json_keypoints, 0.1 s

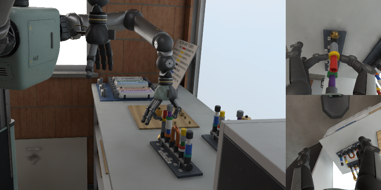R 361 -66 360, 0 0 -100, 0 100 0, 126, tips 0 -75 145, 23 74 147, 0 74 147, -23 74 147. L 562 192 117, 6 -14 -99, 88 48 -2, 24, tips 0 24 129, 23 -84 142, 0 -18 131, -23 -83 143. Base. Camera 711 -1074 573, -18 95 -27, 98 20 4
{"right": {"points": [361.4, -65.9, 480.4, 361.2, -139.2, 360.5, 361.2, 6.9, 360.3], "thumb": [0.0, -75.3, 145.1], "index": [23.0, 73.6, 146.7], "middle": [0.0, 73.6, 146.7], "ring": [-23.0, 73.6, 146.7]}, "left": {"points": [555.2, 208.3, 235.8, 581.3, 202.6, 116.8, 542.6, 181.4, 117.5], "thumb": [0.0, 23.7, 128.6], "index": [23.0, -83.9, 141.9], "middle": [0.0, -18.2, 131.1], "ring": [-23.0, -83.3, 142.5]}, "base": [0.0, 0.0, 0.000]}

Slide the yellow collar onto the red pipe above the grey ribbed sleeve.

{"right": {"points": [361.3, -65.8, 480.5, 361.1, -139.1, 360.6, 361.1, 7.0, 360.3]}, "left": {"points": [555.3, 208.3, 236.1, 581.6, 202.8, 117.0, 542.5, 181.3, 117.7], "thumb": [0.0, 24.3, 128.4], "index": [23.0, -82.7, 141.8], "middle": [0.0, -18.1, 130.7], "ring": [-23.0, -83.3, 142.6]}, "base": [-0.1, -0.1, 0.000]}
